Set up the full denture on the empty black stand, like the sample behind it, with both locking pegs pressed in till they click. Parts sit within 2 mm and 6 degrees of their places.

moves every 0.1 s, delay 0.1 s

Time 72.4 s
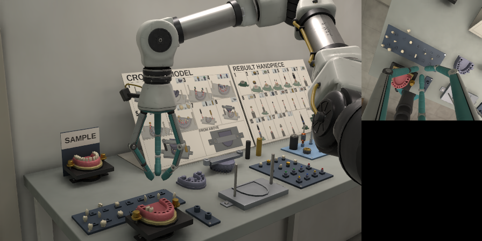C514 R493581453500600500584500555019t500484699i514508699m487508700e576488479

R503512538
R503518522
R502515509
hold
hold
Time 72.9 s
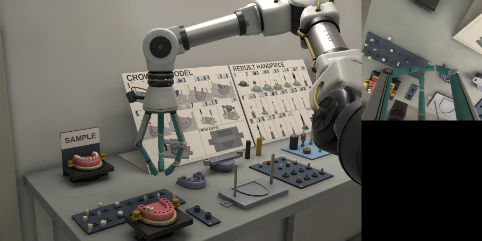C514 R494586469500600499584500555019t500484699i514508699m487508700e580493482

hold
R501489499501504500500
R500480499501509500500
R501478499500520500500
R501484499500530500500
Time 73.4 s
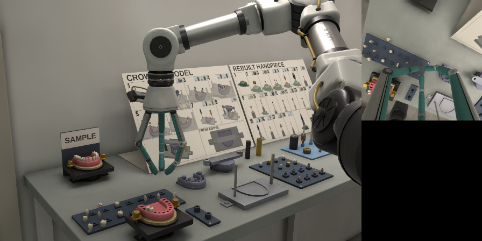C514 R494584469500600500586500551019t500484699i514508699m487508700e581491481

R501492500500540500500e498481488
R501496499500545500500
R501497499500547500500
R501498499500545500500
R501498499500533501500
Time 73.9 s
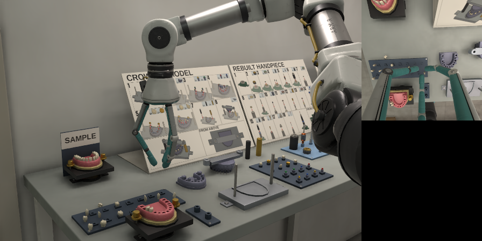C514 R494580469500600500600500500019t500484699i514508699m487508700e580483476

hold
hold
R501499499500501500500
hold
hold
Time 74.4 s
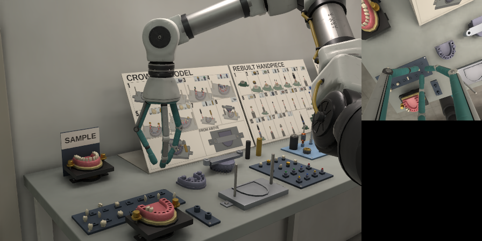C514 R494580469500600500596500471019t500484699i514508699m487508700e580479473

hold
R484498486500481500500t500501500
R466498473500462500500
R451499463500448500500e447520513
R447500461500444500500e442518507
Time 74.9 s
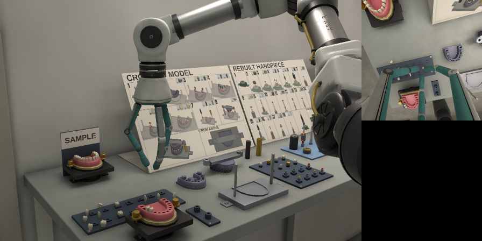C514 R487580464500600500600500496018t500485699i514508699m487508700e575481475

R448498460500443501500e442514500
R449498460500442501500e442512495
R449500461500444501500e444509490
R453503463499447501500e447508487
R463511470499458501500
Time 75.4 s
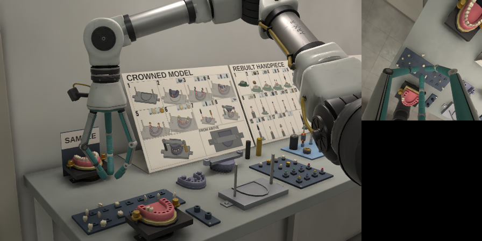C514 R465581448501600501571499570018t500485699i514508699m487508700e550485474

R474519479499470501500
R487528488499484502500
R495533494
R500525498
R501514499
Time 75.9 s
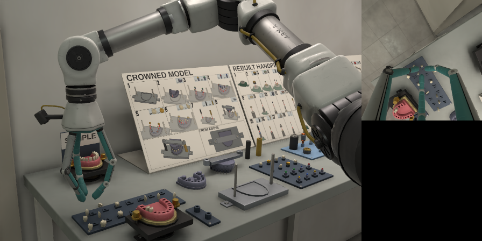C514 R456591441500600500543500590018t500485699i514508699m487508700e536489470

hold
R502499499500500500500
hold
hold
R501503500500497500500
R502508500500494500500
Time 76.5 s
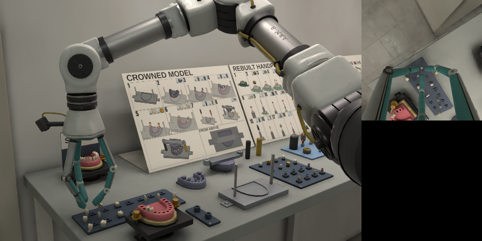C514 R456593441500600500543500590018t500485699i514508699m487508700e536490471

R502512500501494500500
R502512499
R501508499
R501505499
hold
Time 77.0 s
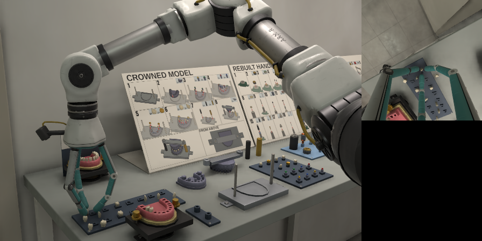C514 R456598442500600500537500593018t500485699i514508699m487508700e534492471

hold
hold
Rt500502500i498499500m502498500
Rt500504500i496498500m504497500
Rt500504500i496498500m504497500
Rt500504500i496498500m504498500
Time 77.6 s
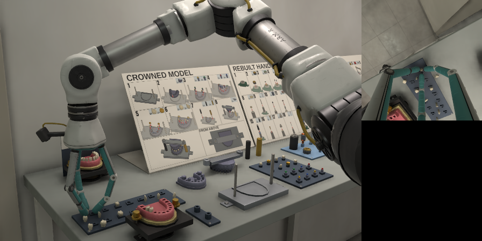C514 R456598442500600500538500593012t500488699i511506699m489506699e534492471

Rt500504500i496497500m504498500
Rt500504500i496497500m504498500
Rt500499500i500500499m504498500
Ri500500499m504498500
Rt500505498i494496497m504498498
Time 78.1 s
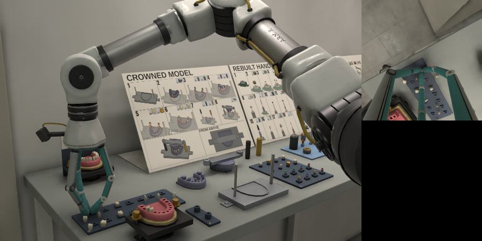C514 R456598442500600500538500593005t500490700i509506700m495503700e534492471

Ri493496498
Rt500505499
hold
Ri495495498
hold
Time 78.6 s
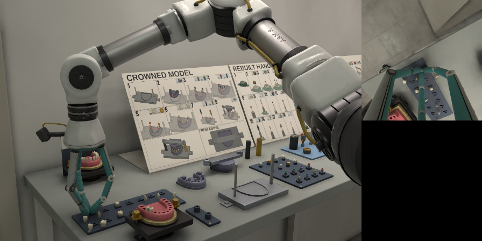C514 R456598442500600500538500593003t500491699i508506699m495503699e534492471

hold
R501495499
R501489499
R501476499
R502465498
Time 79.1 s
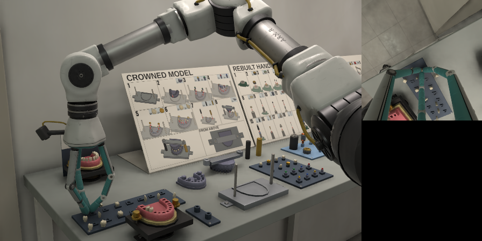C514 R456597442500600500538500593003t500491699i508506699m495503699e534492471

R506459496500501501500
R513462492500503500500
R526471486501507501500
R538481479502511502500
R549490473502514502500
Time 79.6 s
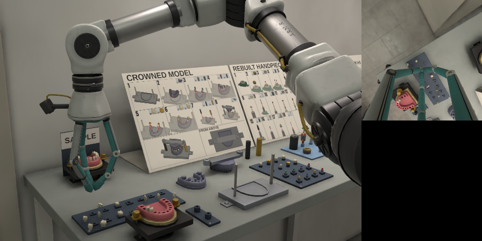C514 R461583439499600501542500591003t500491699i508506699m495503699e541487471

R555495469502516503500
R558498468502516503500
R559499468502517503500
R558499469502516503500
R553501471501515503500
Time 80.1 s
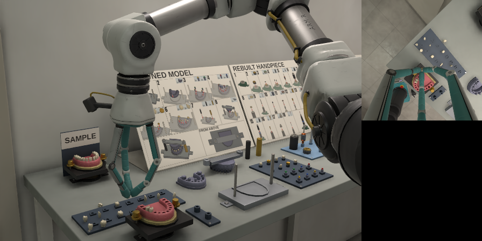C514 R483581427494600505561500579003t500491699i508506699m495503699e555481472

R536506479500511502500
R519510489
R506510496
hold
R501501499
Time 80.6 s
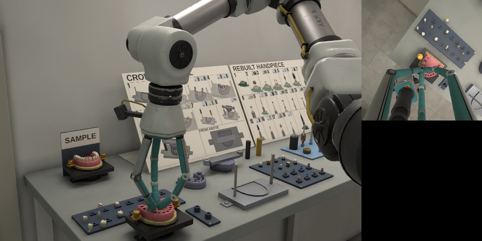C514 R494584420492600506571501571003t500491699i508506699m495503699e562477471

hold
hold
R500500499
R500500500
R500501500
R500501500
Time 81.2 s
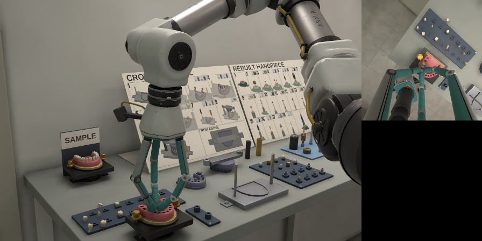C514 R494585421493600506570501571003t500491699i508506699m495503699e561478471

R501502499
R501502499i494496498m503499499
R501502499
R501502499
hold
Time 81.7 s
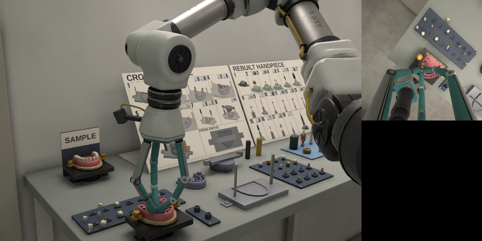C514 R494586421493600506570501571003t500491699i507506699m495503699e561478471

hold
hold
hold
Rt500502499i497498499m501500500
Rt500499500i500500501m500500501
Ri501500500m499501500
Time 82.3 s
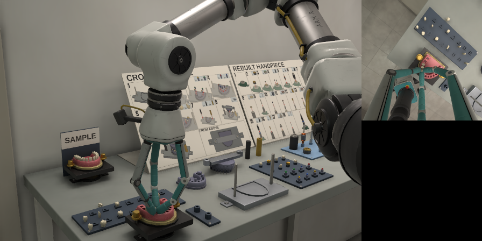C514 R494586421493600506570501571003t500491699i507506700m496503699e560478471

Rt500498500i501501500m498501500
Rt500498500i502501499m497502500
Rt500497500i503501500m496502500
Rt500497500i504502500m495503501
Ri502501500m495503501
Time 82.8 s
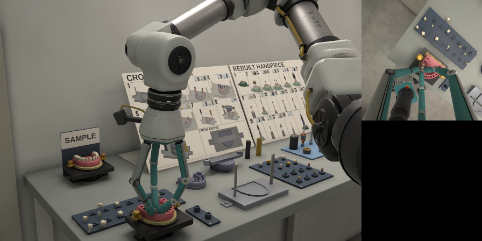C514 R494586421493600506570501571008t500488699i510507700m494504698e560478471

Rm495503501
hold
Rm496502501
Rm496502501
hold
hold
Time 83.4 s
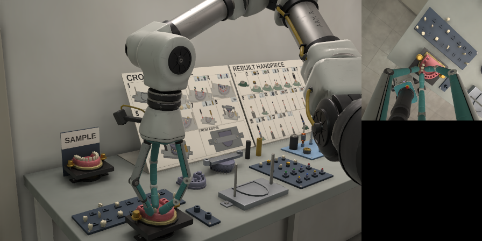C514 R494586421493600506570501571014t500486699i512508700m490506698e560478471

Rm497501502
R499494500
R495484502500502500500m498501502
R484480508499506499500
R469484517498511498500m500500499
R456492524497516498500i500499500
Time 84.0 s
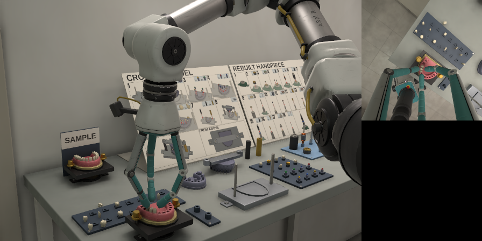C514 R491582422493600505573501568016t500486699i512508700m487507700e561478471

R448498529497519497500
R447499530497519498500
R448500529497519498500
R456506525497516498500
R467514518498512499500
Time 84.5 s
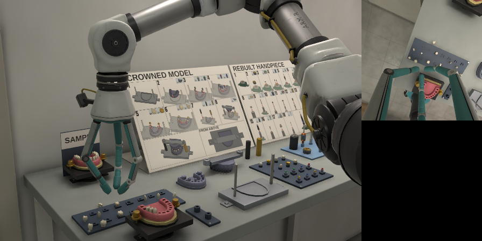C514 R470581434499600501588500547016t500486699i512508700m488507699e550479469

R480523511499508500500
R491530505
R498528501
R501518499
hold
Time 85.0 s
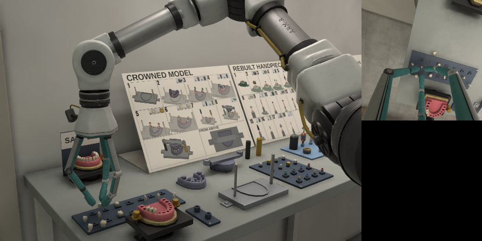C514 R463592438500600500592500538016t500486699i512508700m488507699e540483468

R501500499
hold
hold
R501503499500501500500
R501508499
R501512499
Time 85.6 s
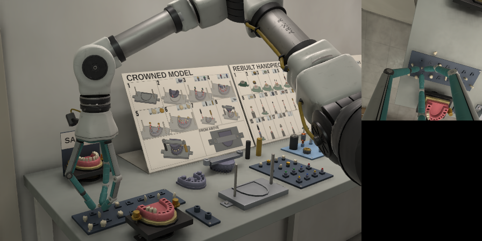C514 R463594438500600500592500538016t500486699i512508700m488507699e540484469

R501512499
R501509499
R501505499
hold
hold
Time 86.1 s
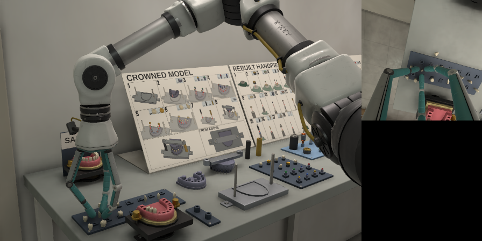C514 R463598438500600500593500538016t500486699i512508700m488507699e538486469

hold
Rt500503500i498498500m502499500
Rt500505500i496497500m504498500
Rt500505500i496497500
Rt500505500i495497500m504498500
Rt500505500i495498500m503498500
Rt500501500i499500500m503498501
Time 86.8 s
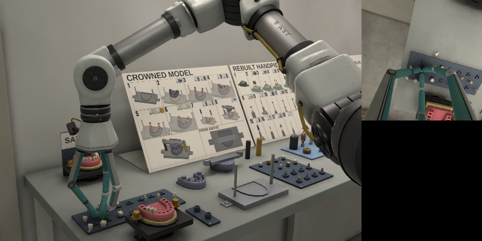C514 R463598438500600500593500538005t500491700i508505700m492505699e538486469

Rt500499499m504498500
Rt500503499i497497498m501499499
Rt500506498i493495497m503499498
Rt500506499m503498498
Ri494496498m504498498
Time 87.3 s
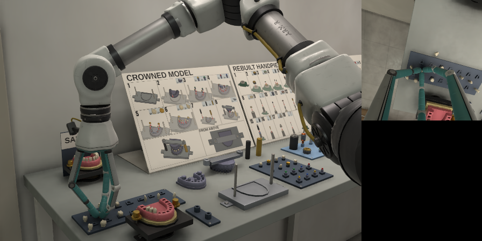C514 R463598438500600500593500538002t500493699i507505700m494504699e538486469

Rt500504499
hold
hold
R502494499
R502487499
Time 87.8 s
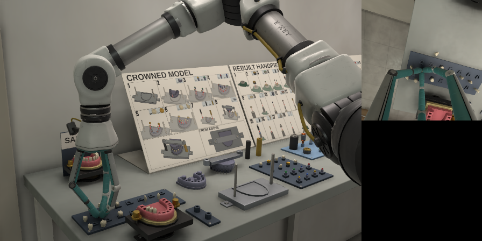C514 R463598438500600500593500538002t500493700i507505700m494503699e538486469

R502473499
R502462498
R508458495501496500500
R517462490502491500500
R532474481504483501500
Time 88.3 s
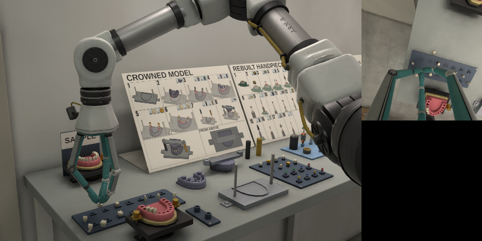C514 R463588438500600500592500538002t500493700i507505700m494503699e542482468

R546484474505476502500e530490503
R557493469506470502500
R561496466507467501500
R561499466507466500500
R557501468507468500500
